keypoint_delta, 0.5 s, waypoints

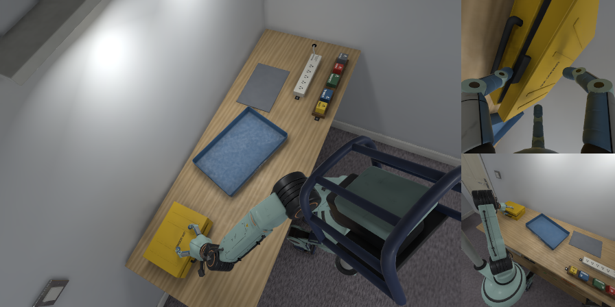R -323 1103 141, -63 70 33, -63 -71 32, 91, tips 0 -54 147, 46 27 147, -46 26 147. Base. Camera 2085, -13 90 43, 99 14 0

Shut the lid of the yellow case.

R517507492500498498504507497t500502499i500500500m500500500 B500500500
